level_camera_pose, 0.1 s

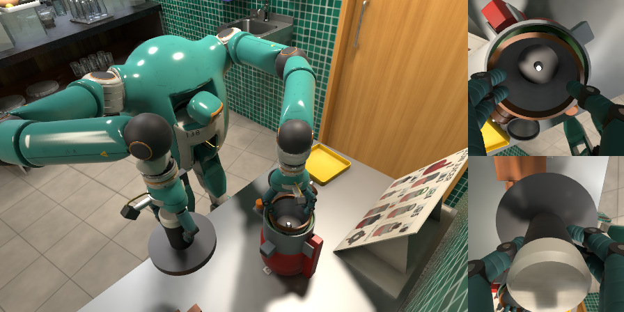R -142 481 339, 0 100 0, -72 0 69, 43, tips 0 -29 145, 12 30 146, -12 30 146. L 102 582 457, -1 100 1, -99 -1 -10, 68, tips 0 32 145, 12 -52 147, -12 -52 147. Base. Camera 802, -4 65 76, 100 6 0
R465620335500600500428500569043t500500500i500500500m500500500 L526646364499600501401499490068t500500500i500500500m500500500 B500500500

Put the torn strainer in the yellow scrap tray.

R465620335500600500428500569028t500533486i500472490m500472491 L526639365500600501401500490126t500560488i500454481m500454481
